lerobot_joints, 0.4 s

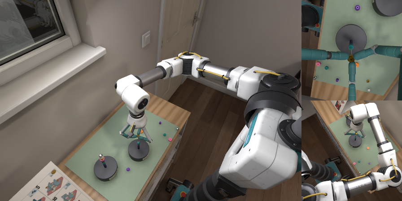R joints 73 20 -80 101 -105 97 -91, 417 46 1018, 0 0 -100, 98 -18 0, 11, tips 0 -13 167, 9 5 168, -10 7 167. Torso joints 488. Camera 155 366 1763, 35 -56 -75, -82 -57 4
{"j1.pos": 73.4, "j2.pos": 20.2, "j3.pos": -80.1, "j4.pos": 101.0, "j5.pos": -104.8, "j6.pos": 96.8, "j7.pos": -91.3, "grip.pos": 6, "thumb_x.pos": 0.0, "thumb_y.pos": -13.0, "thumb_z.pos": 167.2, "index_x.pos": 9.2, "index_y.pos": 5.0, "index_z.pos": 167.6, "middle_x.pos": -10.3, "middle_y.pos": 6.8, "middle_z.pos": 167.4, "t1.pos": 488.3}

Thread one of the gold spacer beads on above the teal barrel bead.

{"j1.pos": 73.0, "j2.pos": 20.3, "j3.pos": -80.5, "j4.pos": 101.0, "j5.pos": -105.3, "j6.pos": 96.4, "j7.pos": -91.3, "grip.pos": 0, "thumb_x.pos": 0.0, "thumb_y.pos": -11.3, "thumb_z.pos": 166.4, "index_x.pos": 6.3, "index_y.pos": 3.5, "index_z.pos": 166.3, "middle_x.pos": -6.8, "middle_y.pos": 6.0, "middle_z.pos": 166.2, "t1.pos": 488.3}
